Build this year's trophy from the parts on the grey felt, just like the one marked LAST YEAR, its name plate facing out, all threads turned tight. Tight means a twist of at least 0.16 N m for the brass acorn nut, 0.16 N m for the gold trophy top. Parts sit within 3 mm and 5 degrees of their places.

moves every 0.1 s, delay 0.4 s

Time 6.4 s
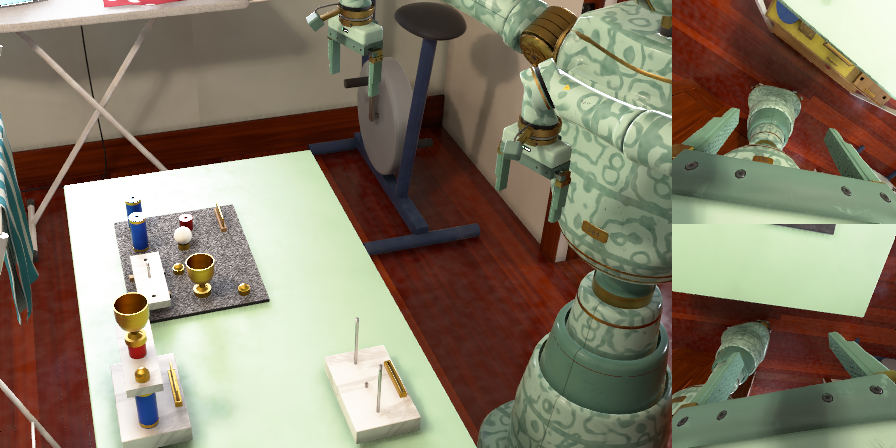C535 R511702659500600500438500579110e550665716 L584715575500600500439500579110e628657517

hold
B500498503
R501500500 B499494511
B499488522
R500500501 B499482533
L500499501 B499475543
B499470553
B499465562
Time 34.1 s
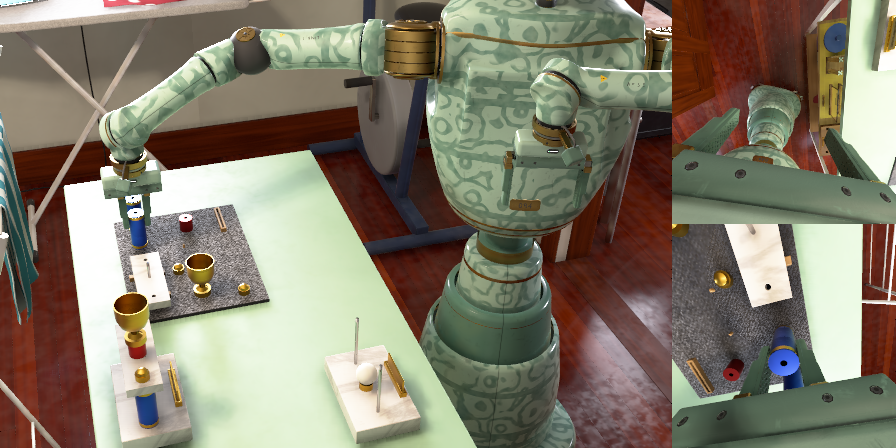C535 R404764628500600500404500471031e461687666 L590715576500600500400500506110e662658570

R549482451
R550484451
R551485450
R551486450
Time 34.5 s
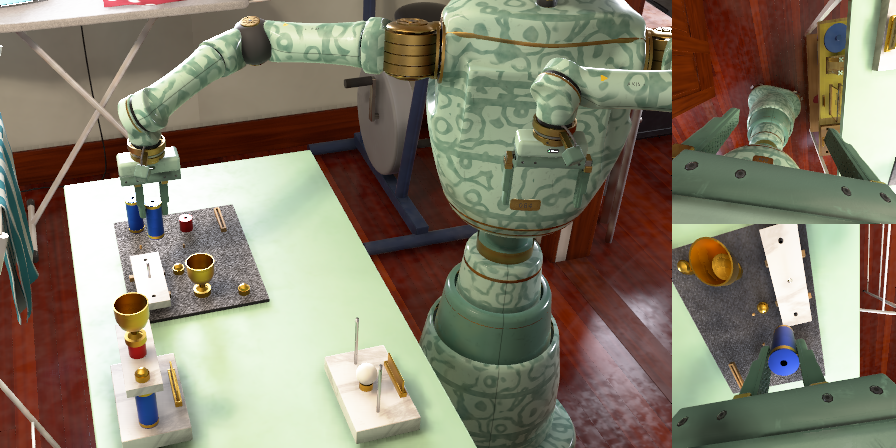C535 R417750615499600500404499472031e462685671 L590715576500600500400500506110e662658570

R551487450
R551488451
R551489451
R550489451
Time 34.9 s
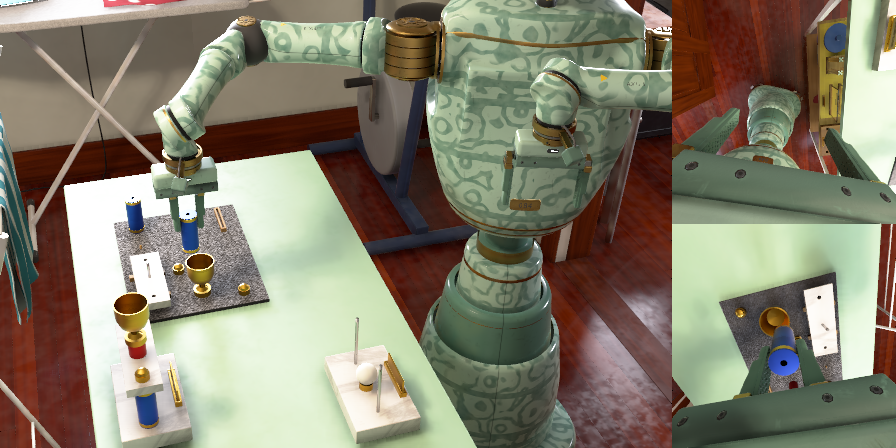C535 R437744595499600500404499472031e460682664 L590715576500600500400500506110e662658570

R550490451e506491449
R550490451e511489446
R549490451e515488447
R550491451
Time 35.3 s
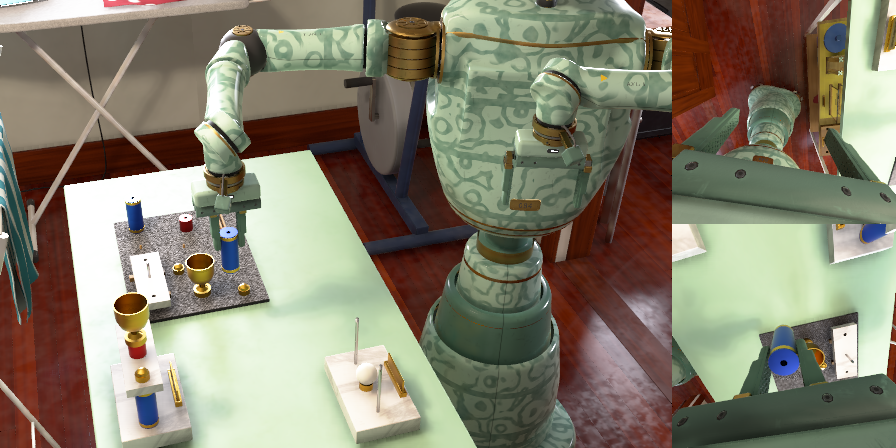C535 R458739574499600500404499472031e459680648 L590715576500600500400500506110e662657570

R549491451
R550492451
R550493451
R550494451
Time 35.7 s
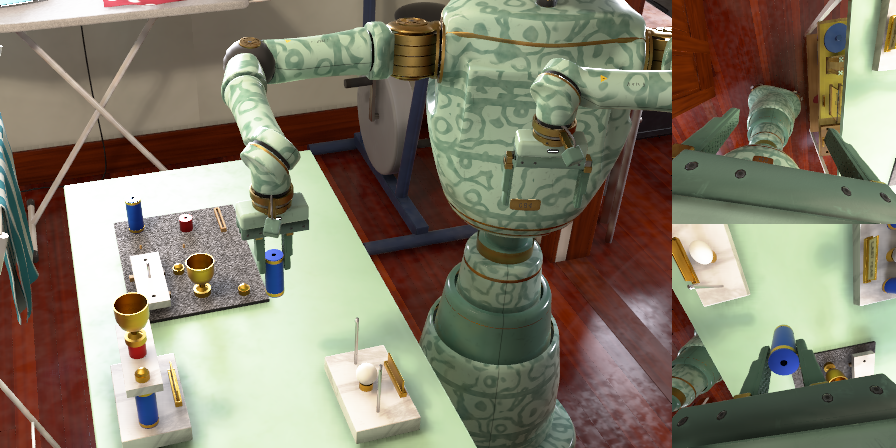C535 R479735553500600500404500472031e463676626 L590715576500600500400500506110e662658570

R550497451
R548499452
R539503461
R528506473
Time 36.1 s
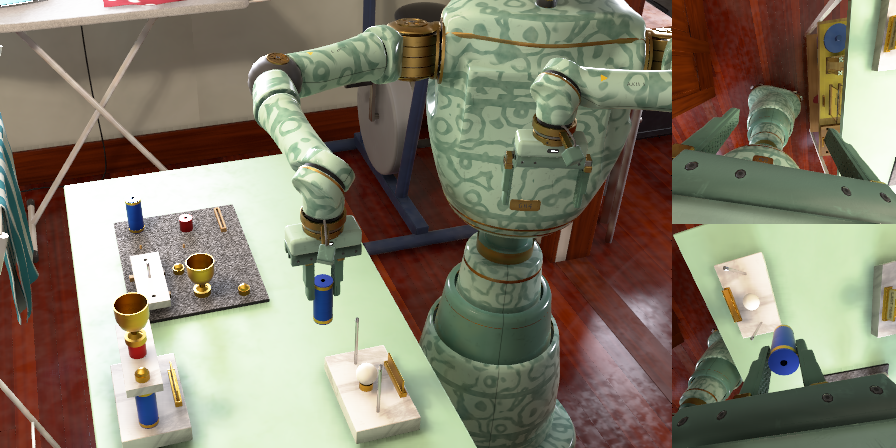C535 R499732532500600501404500472031e476673603 L590715576500600500400500506110e662657570

R514505486
hold
hold
hold
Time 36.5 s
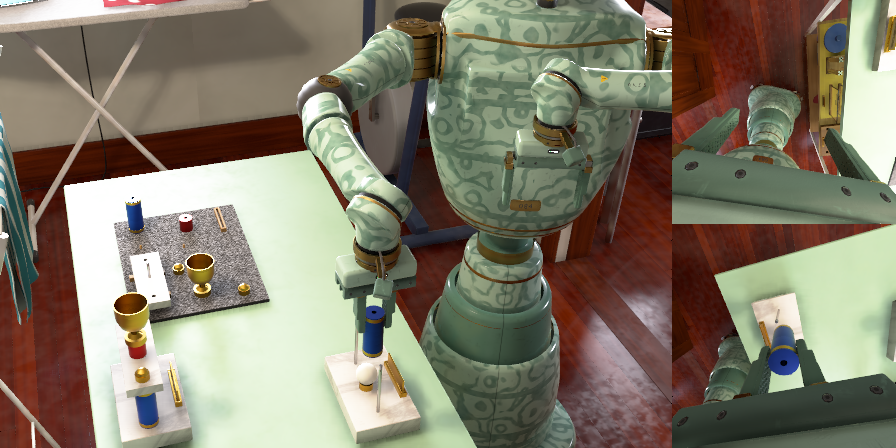C535 R517733514500600501404500472031e497673584 L590715575500600500400500506110e662658570

hold
hold
hold
R499499502
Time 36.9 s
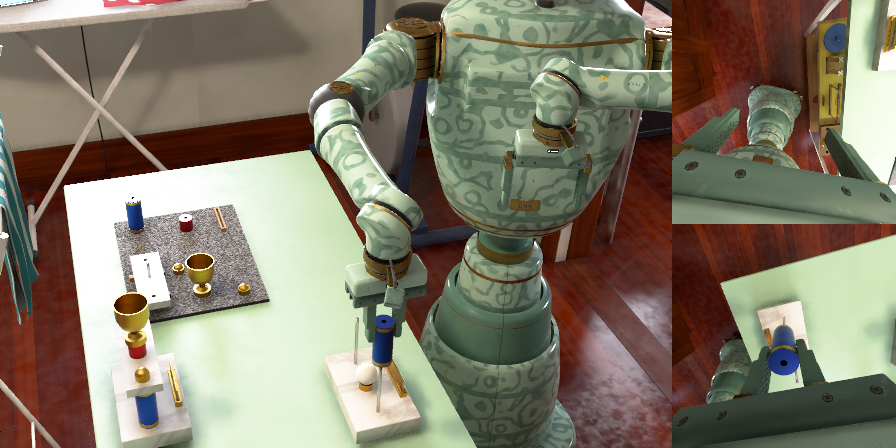C535 R519734512500600500404500472031e502675582 L590715576500600500400500506110e662658570

hold
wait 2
R500504500501500500500
R500509499503500501500
R500509499
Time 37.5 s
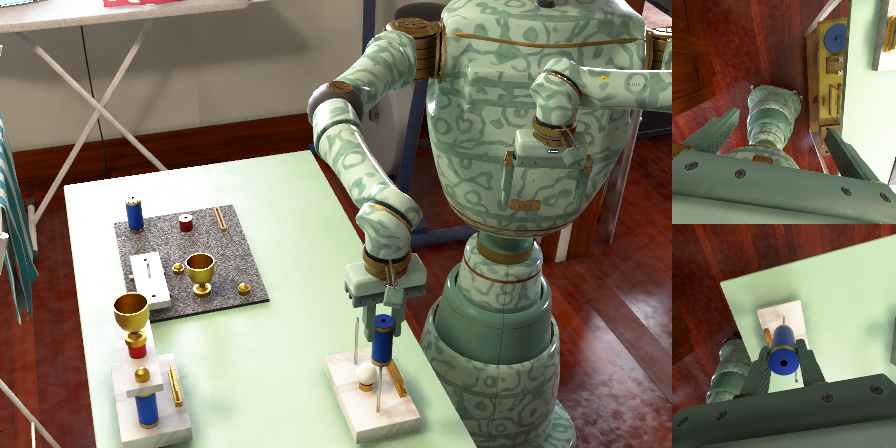C535 R519734512500600500404500472031e502675582 L590715576500600500400500506110e662658570

R501507500
R500505501
R500505501
hold
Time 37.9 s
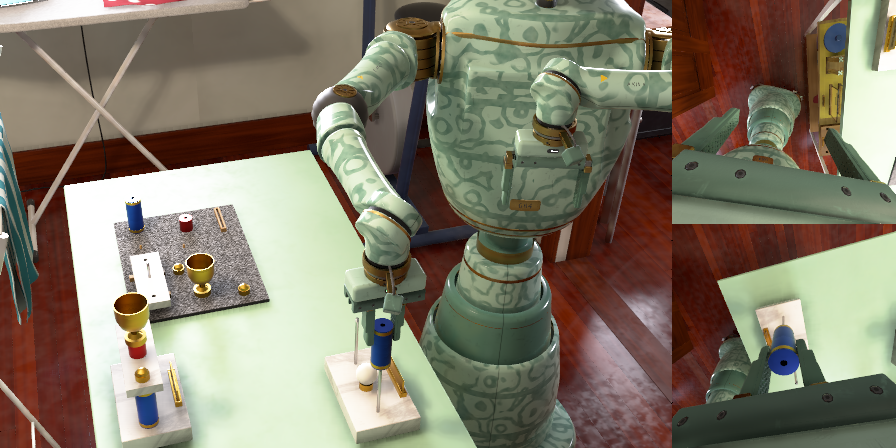C535 R519736512499600503404500472031e504676581 L590715576500600500400500506110e662658570

hold
hold
hold
hold
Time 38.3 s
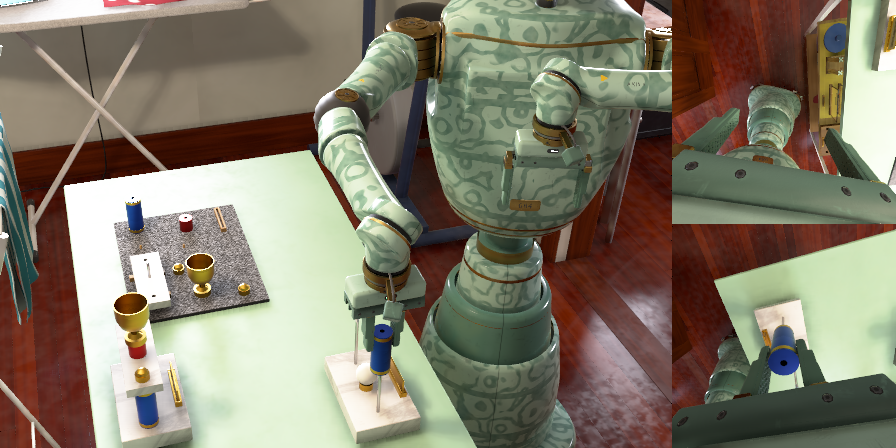C535 R519739512499600503404500472031e504677580 L590715576500600500400500506110e662658570

R500516501
R500533501e503514499
R500547500
R500549499
R500542500499500500500
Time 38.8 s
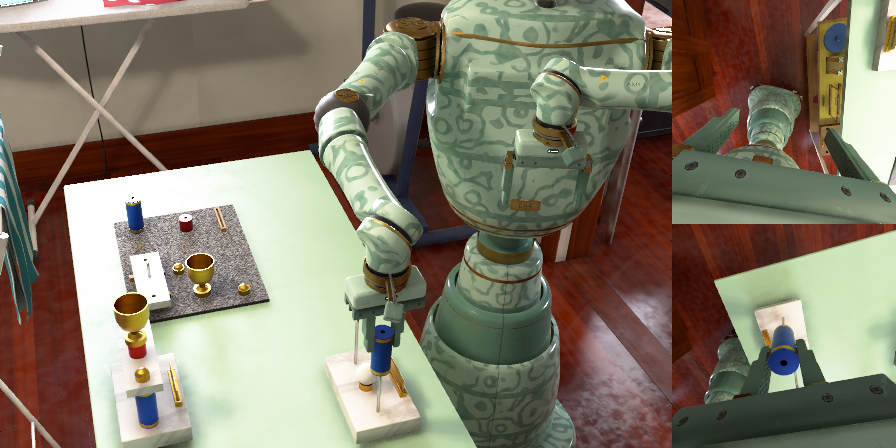C535 R519739512499600503404500472031e505678580 L590715576500600500400500506110e662658570

R500528499499500500518
R500514499
hold
hold
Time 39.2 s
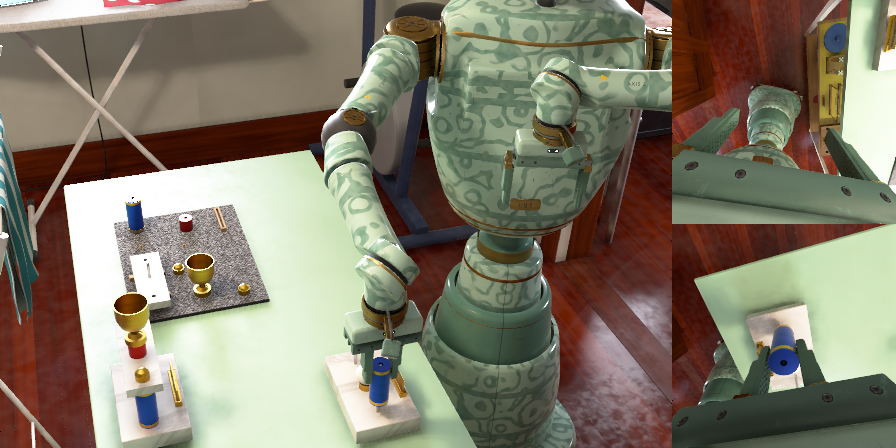C535 R519758512499600503404500471031e507686580 L590715576500600500400500506110e662658570

hold
hold
hold
R499482502
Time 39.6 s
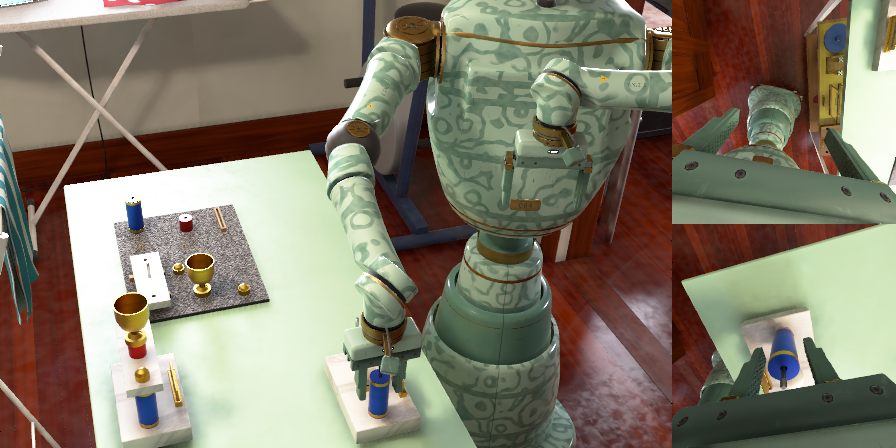C535 R519764512499600502404500471049e509691579 L590715576500600500400500506110e662657570

R496466505
R482460519
R467466536e445471529
R456475548e439478540
R453484552e444486547
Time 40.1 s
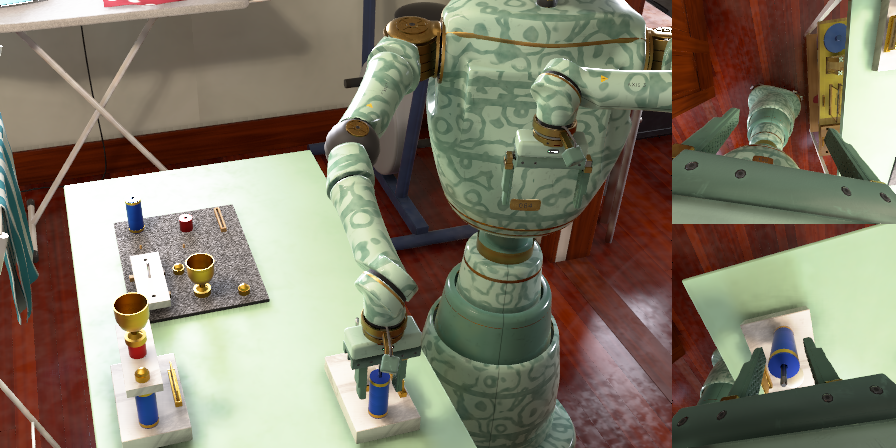C535 R519762512499600503404500471049e508689580 L590715575500600500400500506110e662658570

R452490553
R452493553
R452496554
R452497554501500500503
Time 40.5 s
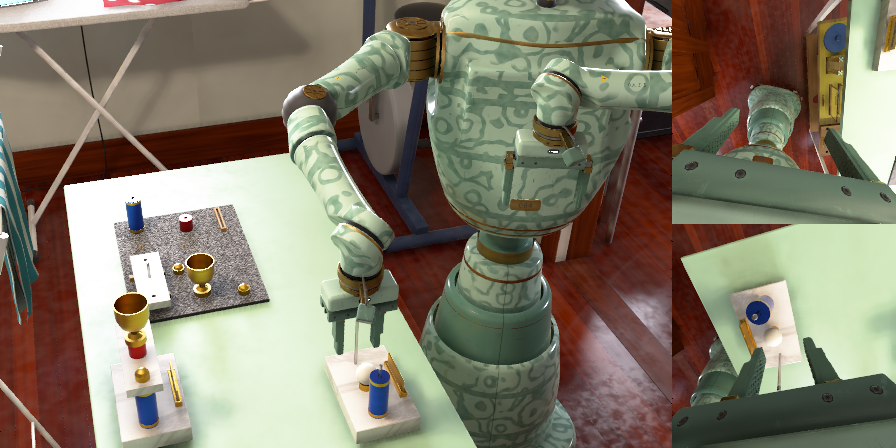C535 R508748524499600501404499471049e488679591 L590715576500600500400500506110e662658570

R452498554
R452499554
R452501553501500499500
R452501553
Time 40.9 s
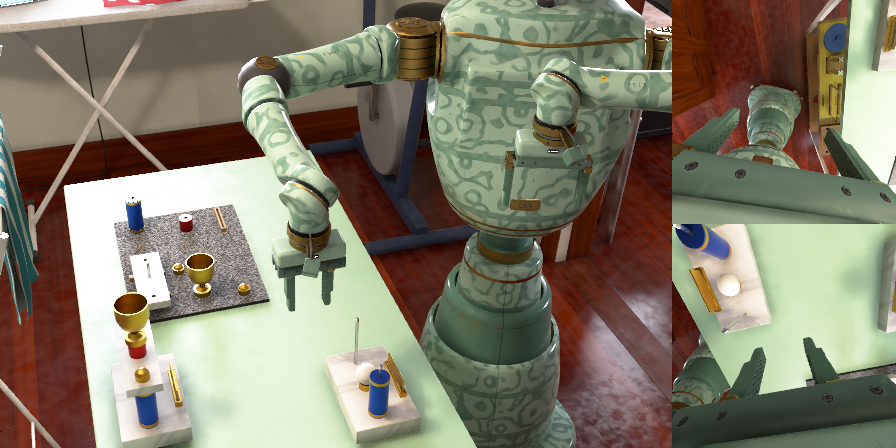C535 R488745546499600501404499471049e469677613 L590715576500600500400500506110e662658570

R451502554
R452502554500500500500
R452503553
R452504553e505507544 Le500499500
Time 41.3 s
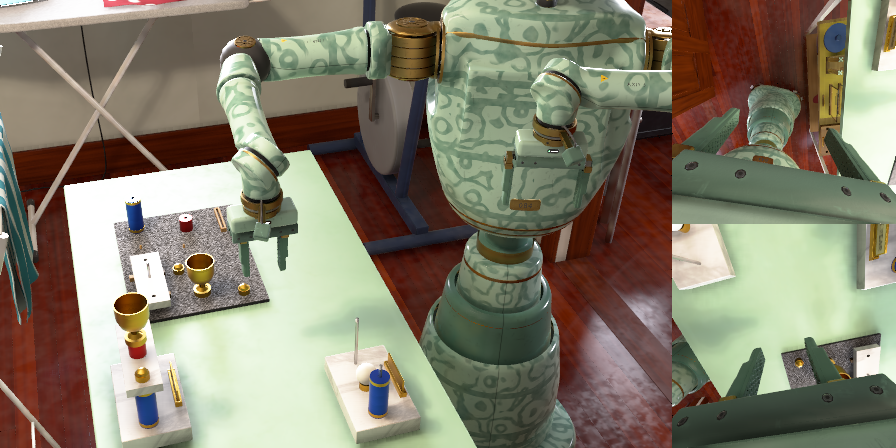C535 R469744567499600501404500471052e460679637 L590715576500600500400500506110e662658570

R453504553e507508539
R453505552e507507535
R453505552e507506529
R453506552500500501503e506506523
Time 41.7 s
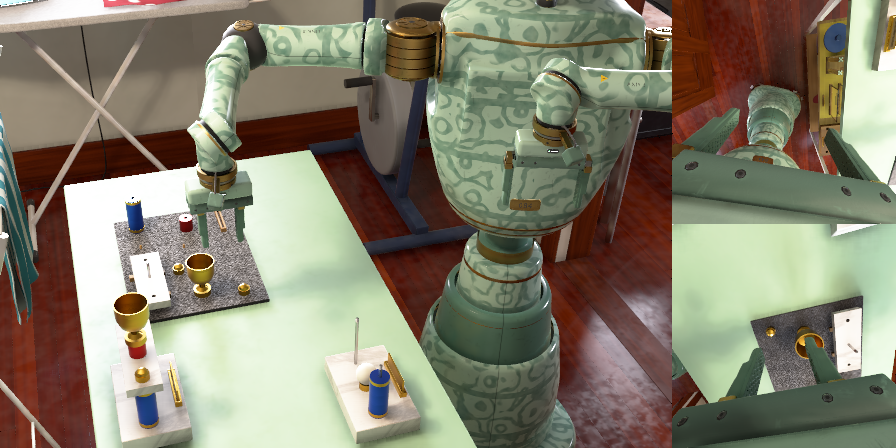C535 R449745589500600501404500471052e459681659 L590715576500600500400500506110e662658570

R453507552499500501500e506508518 Le500499500
R453508552e504507511
R453509551e502507503
R455510549e499507495
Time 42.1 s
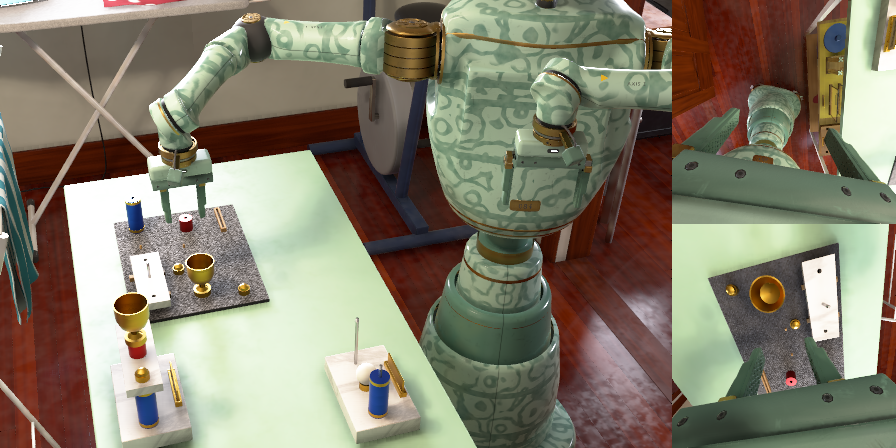C535 R429747611500600501404500471052e462684674 L590715576500600500400500506110e662657570

R463512539
R474512528
R486507514
hold
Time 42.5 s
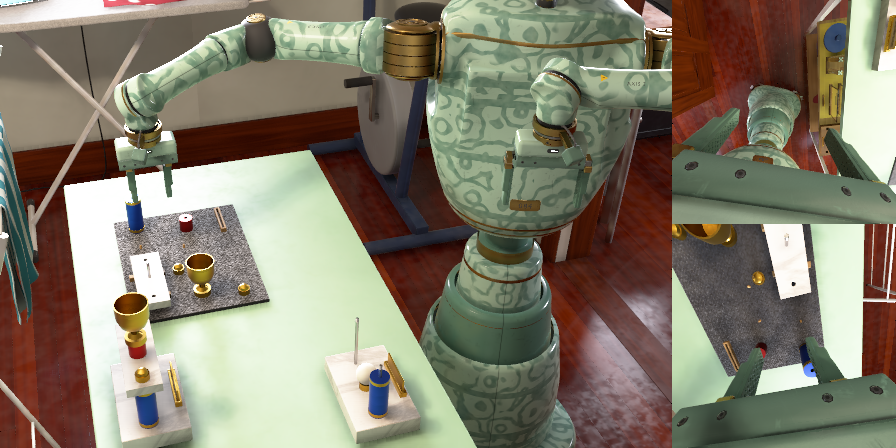C535 R410751633500600500404500471055e464687679 L590715576500600500400500506110e662657570

R499499499
R500499500500501501500
R500500500
hold
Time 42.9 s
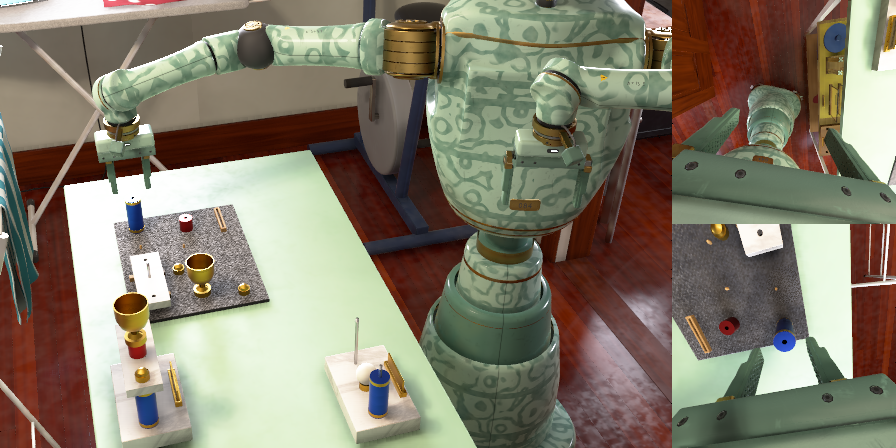C535 R399756646501600500404501471055e463689675 L590715576500600500400500506110e662657570

R500502499
R501513500
R501524500
R500529500
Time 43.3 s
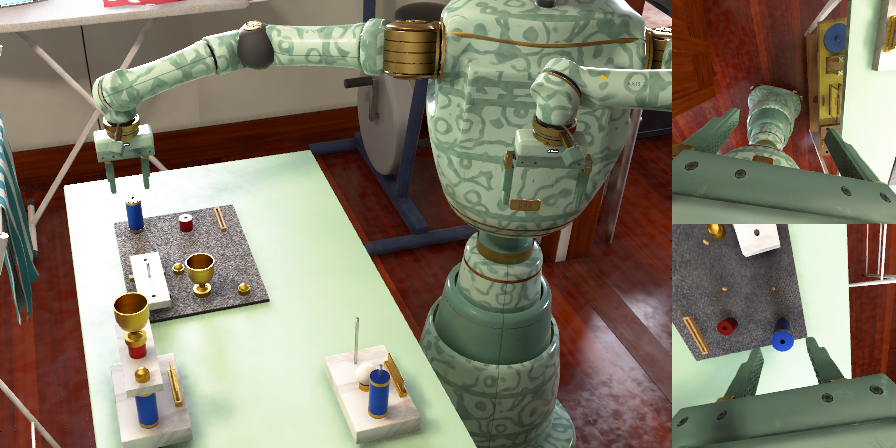C535 R398756646500600500404500472055e463689675 L590715576500600500400500506110e662657570

R499526500
R500516500
R500505500
hold
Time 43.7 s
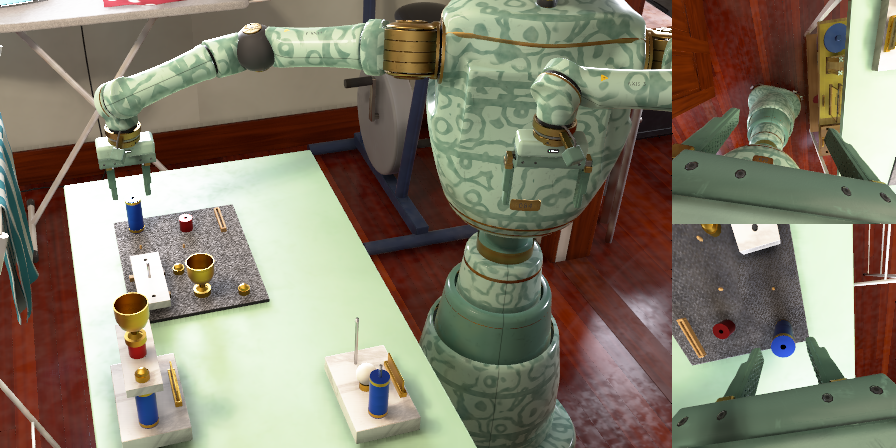C535 R399761645500600500404500472055e463690673 L590715576500600500400500506110e662657570

hold
R501500501
R502500501500500500460
R502499501500500500460
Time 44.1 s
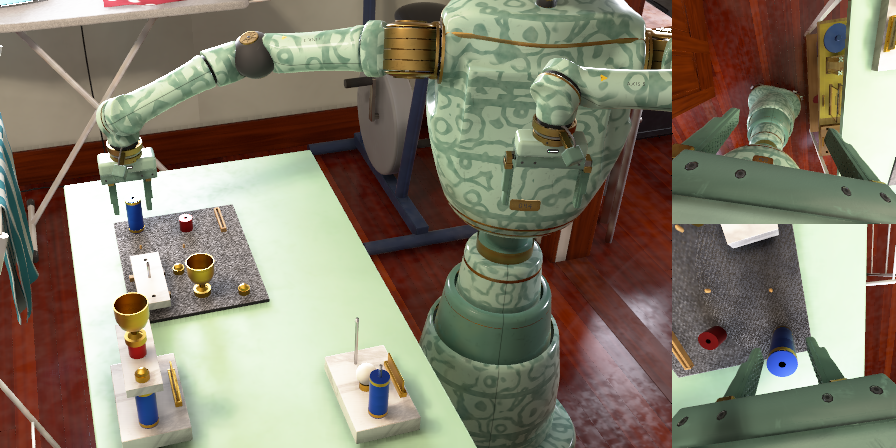C535 R399769645500600500404500472055e462692671 L590715576500600500400500506110e662657570

R501499501500500500460
R501500500500500500490
R501497500500500500490
R501484500500500500490
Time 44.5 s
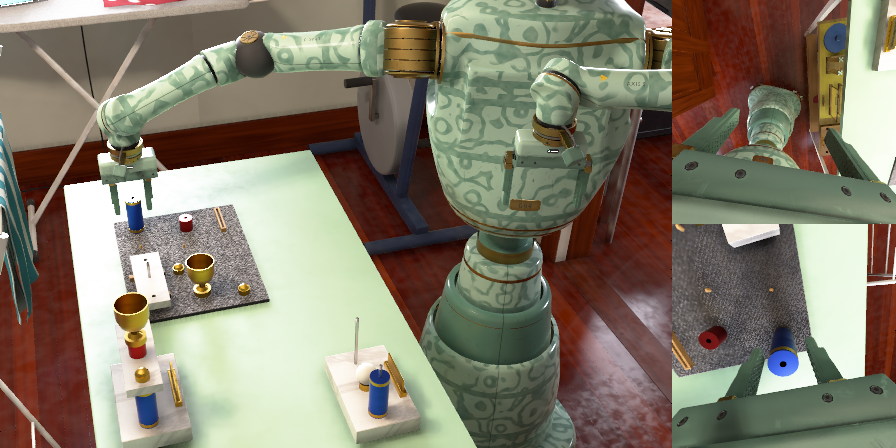C535 R399769645500600500404500471038e462692671 L590715576500600500400500506110e662657570

R504471498
R518467484e505493519
R534470469500500499500
R543475460
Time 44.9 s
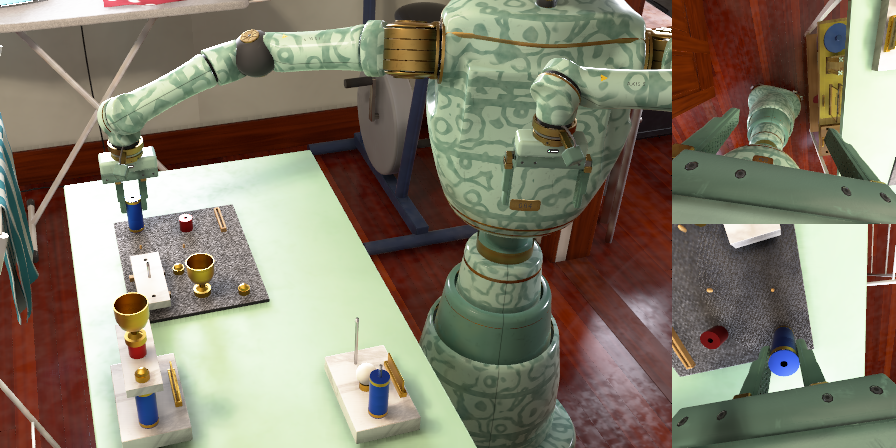C535 R399768645500600500404500471031e462692672 L590715576500600500400500506110e662657570

R547481457
R548484455
R549485455e497494493
R550485455e496495488
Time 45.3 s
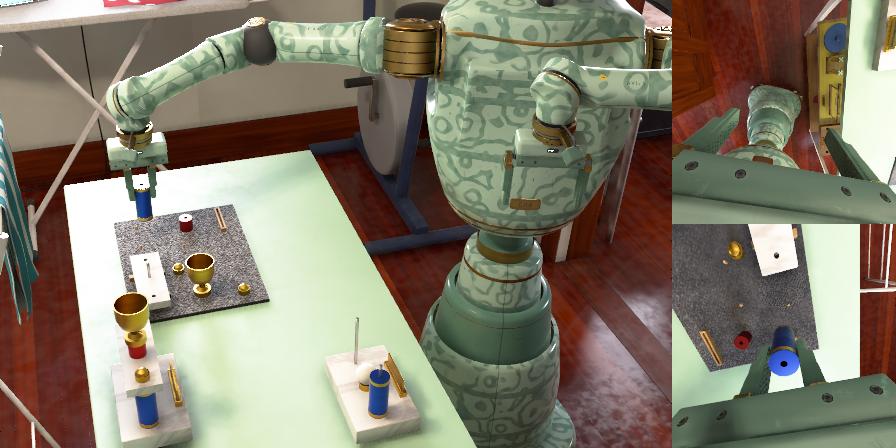C535 R406756639499600500404499472031e464688679 L590715576500600500400500506110e662657571

R549486455e494495482
R549487454e492494476
R549488455
R550487454
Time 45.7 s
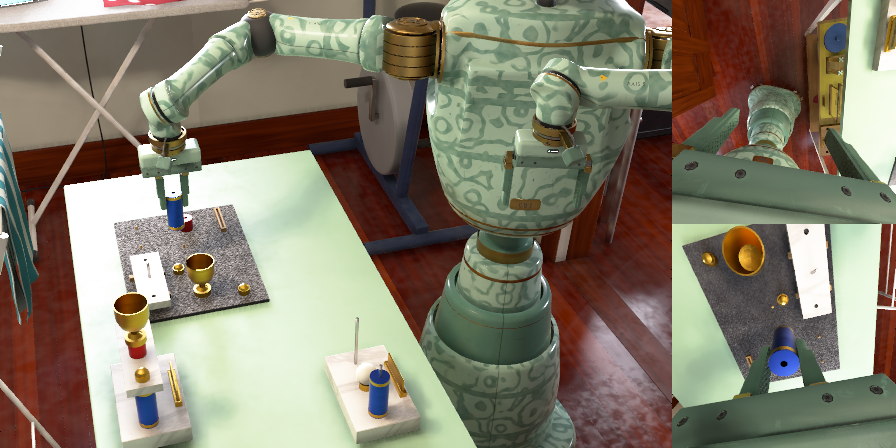C535 R427748619499600500404499472031e464684680 L590715576500600500400500506110e662657570

R549488455
R549488455
R549489456
R549489455
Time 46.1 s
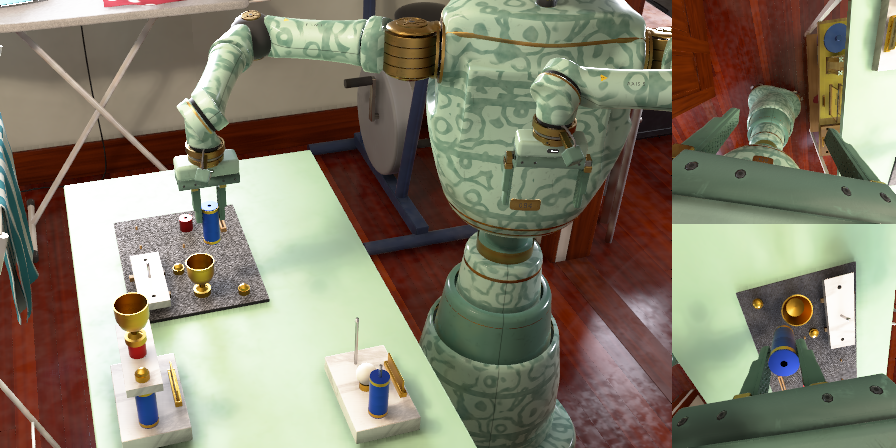C535 R447743600499600500404499472031e461682672 L590715576500600500400500506110e662657570

R549489455
R549490455
R548490455e510492444
R548491456e515491445
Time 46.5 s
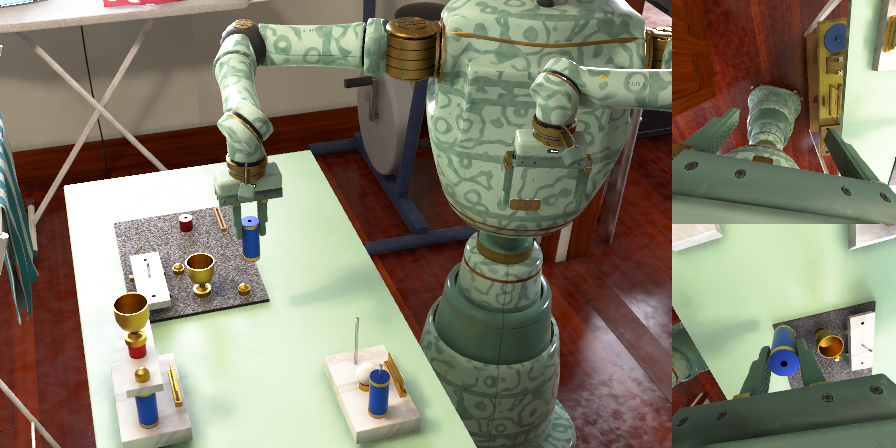C535 R464738584499600500404499472031e459680655 L590715576500600500400500506110e662657570

R548491456
R548495456
R546497458
R538501465
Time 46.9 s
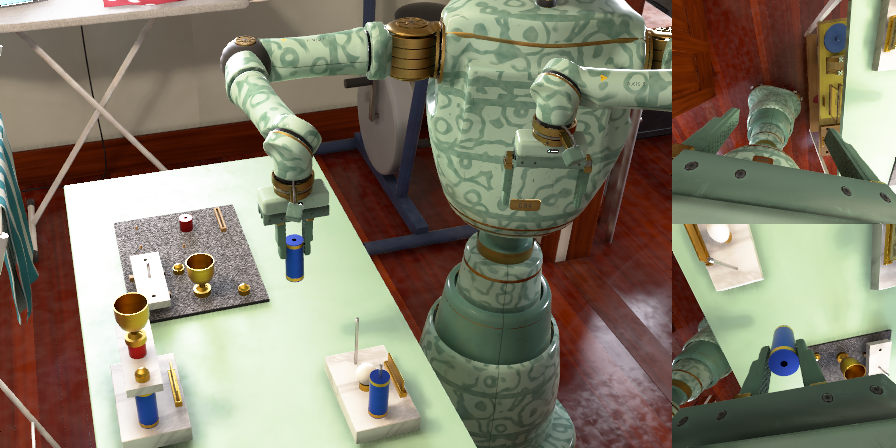C535 R487734562500600500404500472031e461678632 L590715576500600500400500506110e662657570

R526505476
R513504488
hold
R499500500500500500500
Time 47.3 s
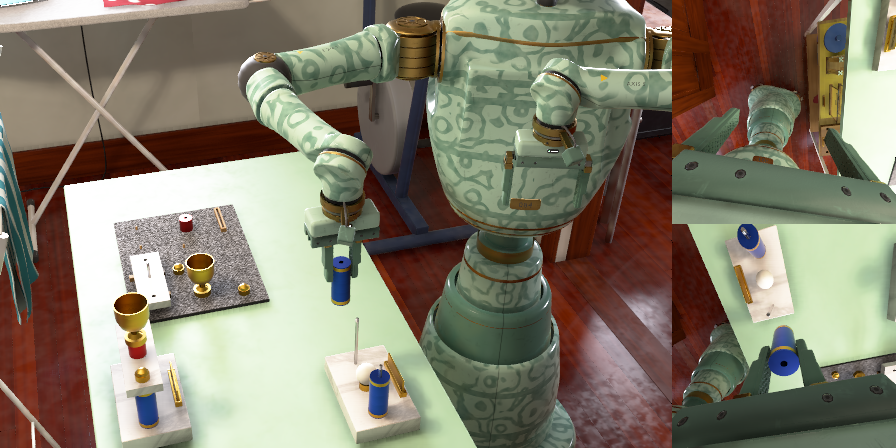C535 R504732546500600500404500472031e471675610 L590715576500600500400500506110e662657570

R499500501
hold
R499504501
R498508501
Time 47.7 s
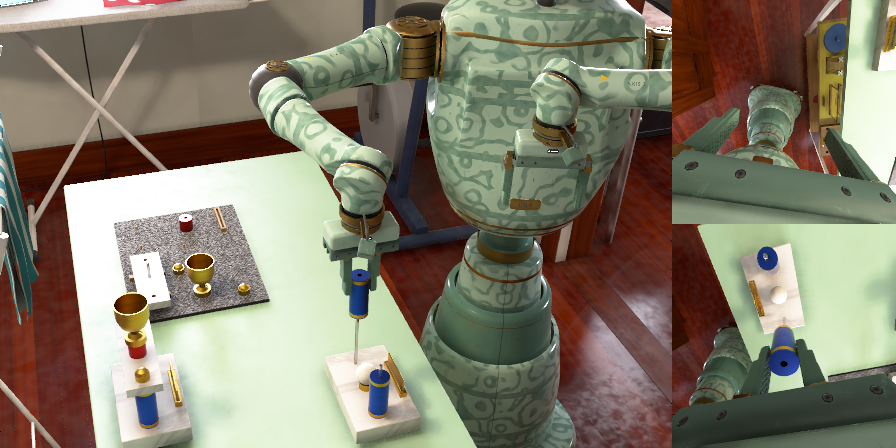C535 R511734540500600499404500472031e476676602 L590715576500600500400500506110e662657570

R499509501
R500507500
R500505501
R500505501
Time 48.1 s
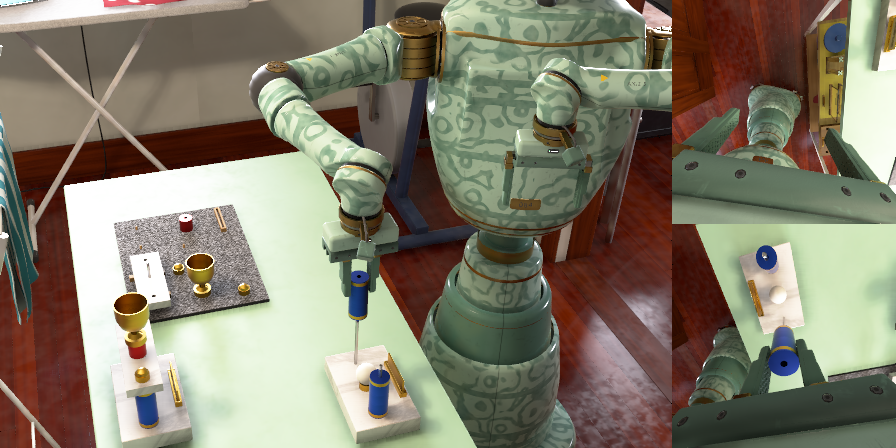C535 R511735540500600500404500472031e477676602 L590715576500600500400500506110e662657570

hold
hold
hold
R500516500
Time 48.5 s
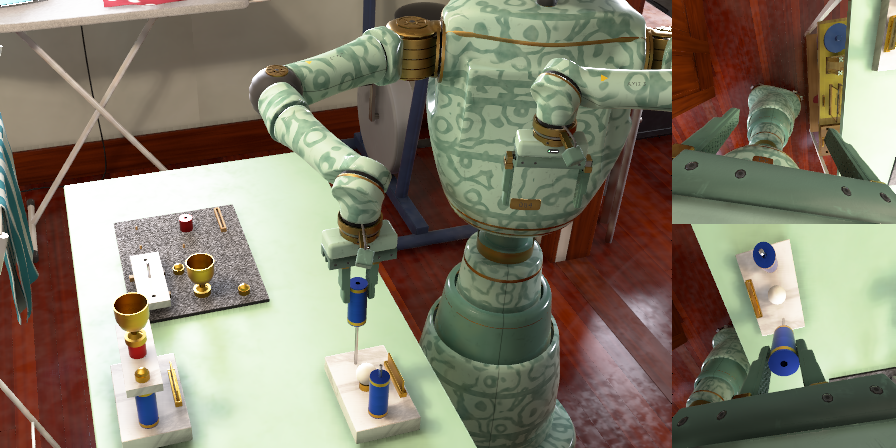C535 R511738540500600500404500472031e476678602 L590715576500600500400500506110e662657570

R500533500
R500548501
R500550501
R500542500
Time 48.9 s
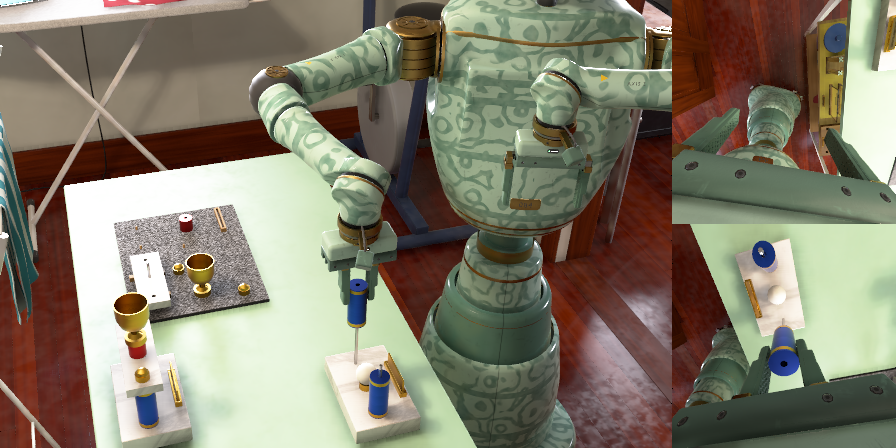C535 R511739540500600500404500472031e476678602 L590715576500600500400500506110e662657570

R500528500499500500518
R499514501
R500504501
hold
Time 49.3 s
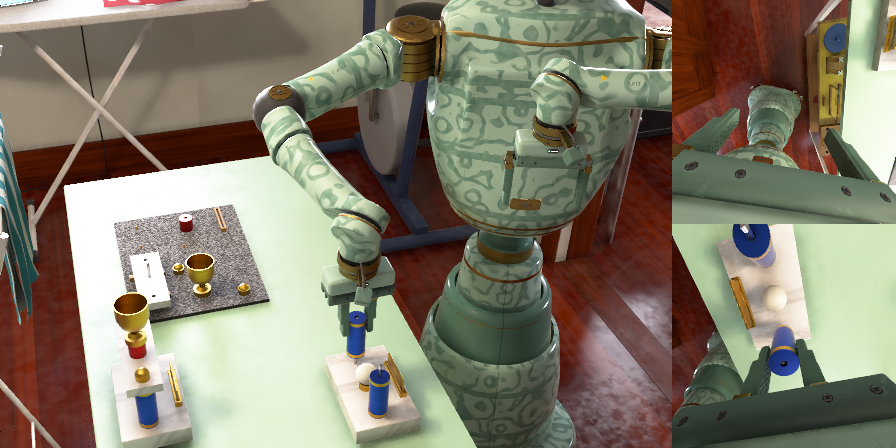C535 R511756540500600501404500472031e478686601 L590715576500600500400500506110e662657570

hold
hold
hold
R499483501
R497466502500500500504e494481503
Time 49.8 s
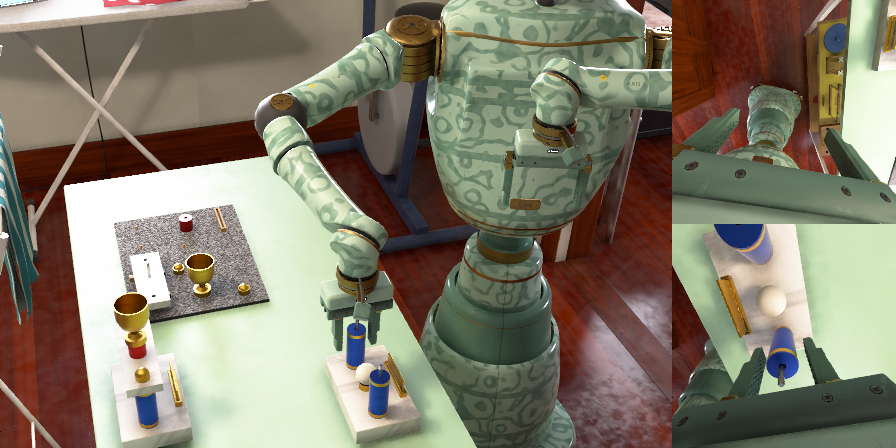C535 R510764540500600500404500472049e478690601 L590715576500600500400500506110e662657570

R490450506
R483443511501499500506
R470445518
R460454524501500500503
R450468529
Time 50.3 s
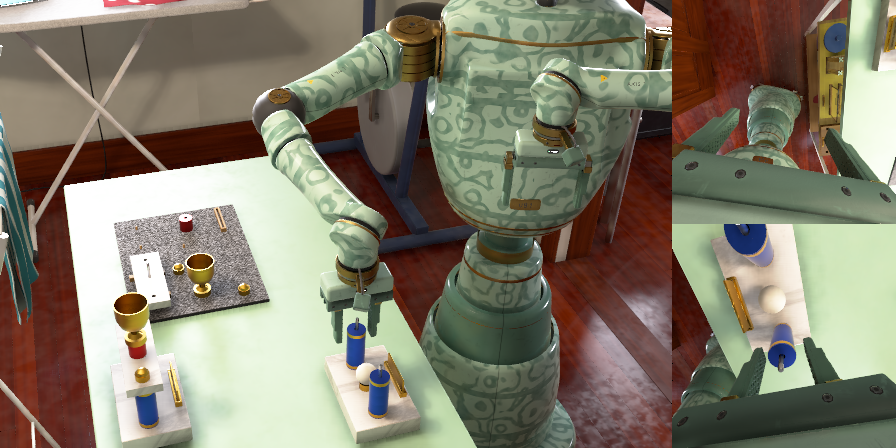C535 R510757540500600499404500472051e477687602 L590715576500600500400500506110e662657570

R445480532
R443493534
R442501535500500500505
R441508535
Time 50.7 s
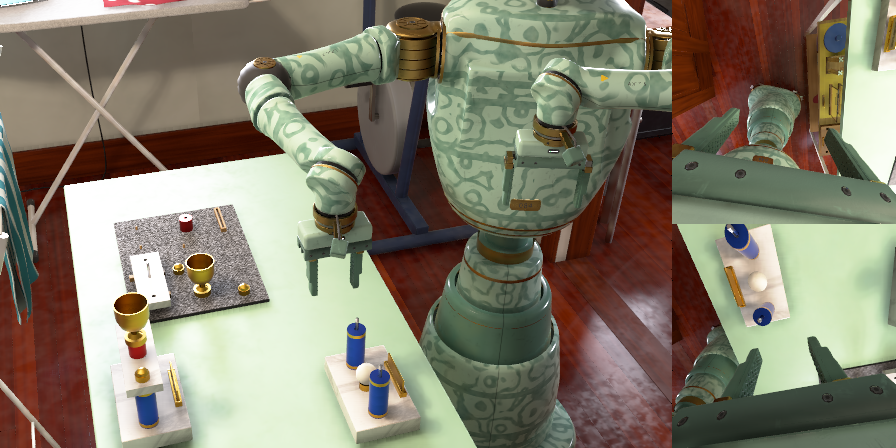C535 R499736547500600499404500471060e470677612 L590715576500600500400500506110e662657570

R442513534500500500503
R443518533
R444520533501500501503
R445523532
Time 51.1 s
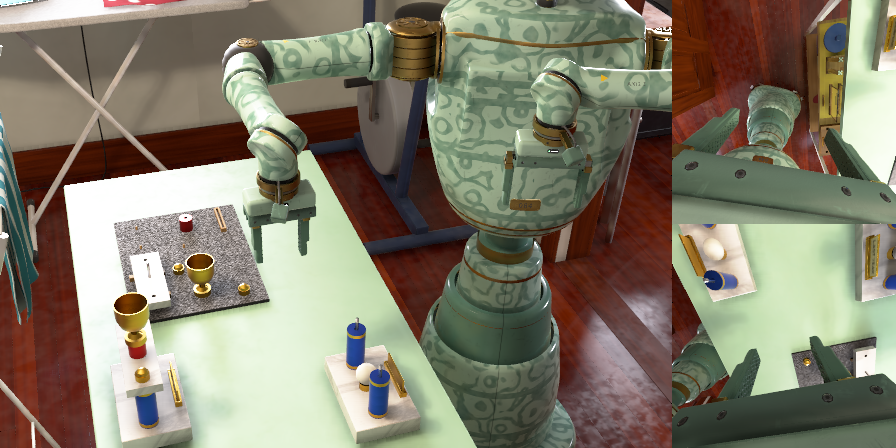C535 R476731560500600499404500471065e462678630 L590715576500600500400500506110e662657570

R447525531500500501503
R447528531
R448530530499500500503
R450533530
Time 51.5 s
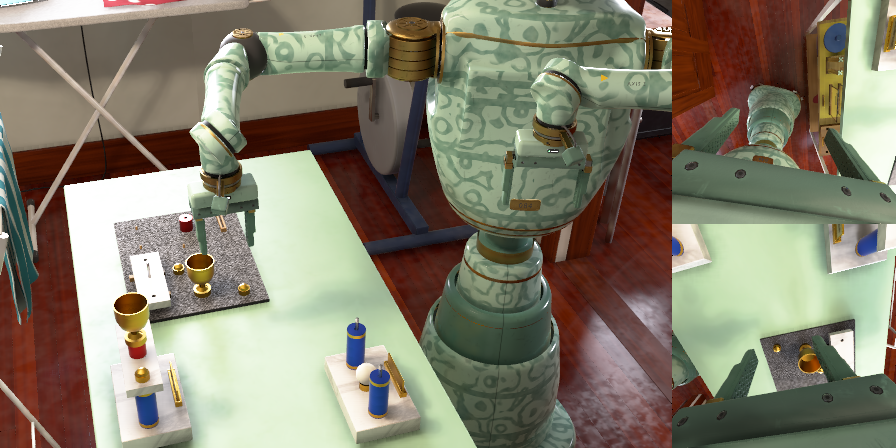C535 R455737572500600500404500471071e459680645 L590715576500600500400500506110e662657570

R453534527500500501500
R464531521500500502500
R476525513
R489514506
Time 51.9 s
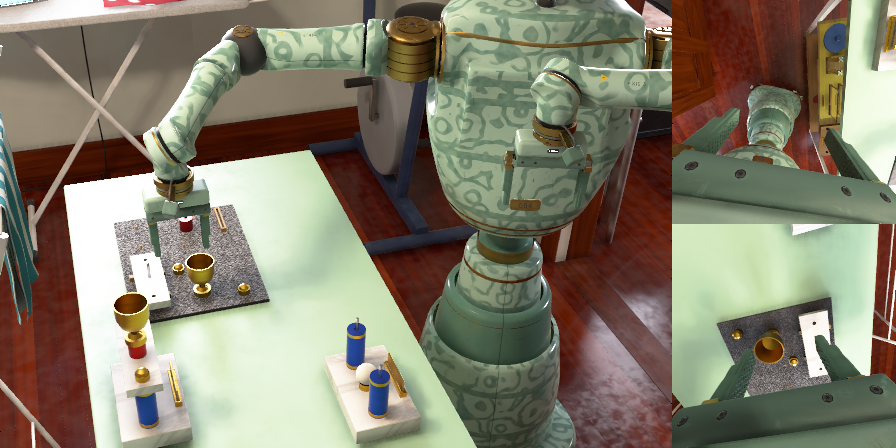C535 R430750587501600500404501471077e459680650 L590715576500600500400500506110e662657570

hold
R500499500
R500499500
hold
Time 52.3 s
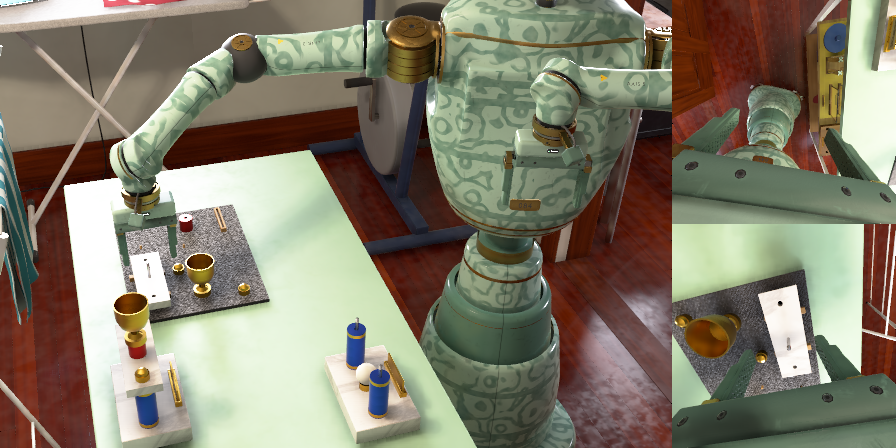C535 R415761595500600500404501471077e459683646 L590715576500600500400500506110e662657570

hold
hold
R501500500
R502501500
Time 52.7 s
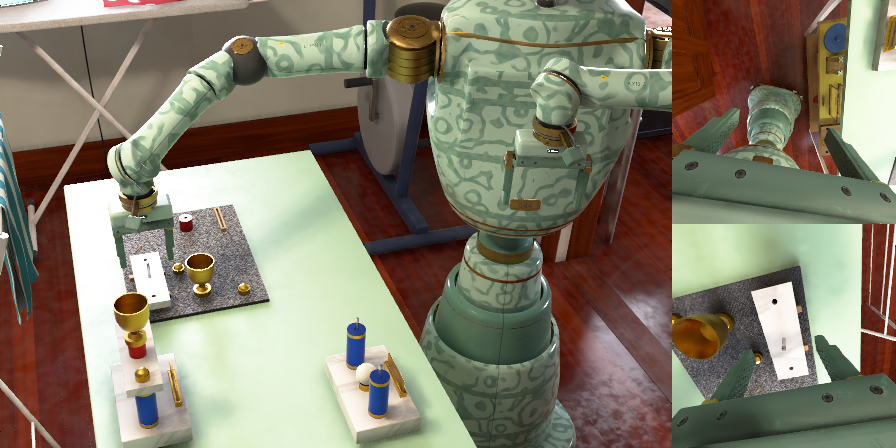C535 R414764596500600500404500471077e459683646 L590715576500600500400500506110e662657570

hold
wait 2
R499513502
R499527503
R499533503500501500500
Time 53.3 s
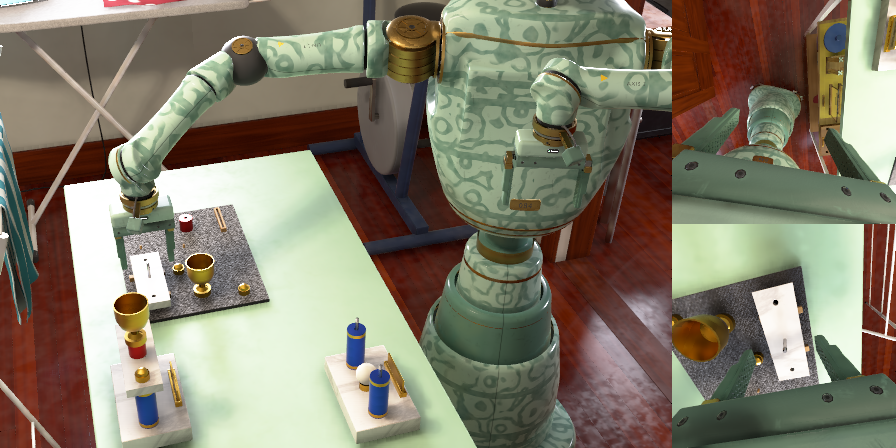C535 R414764596500600500404500471077e459683646 L590715576500600500400500506110e662657570

R499528502
R499516501
hold
hold
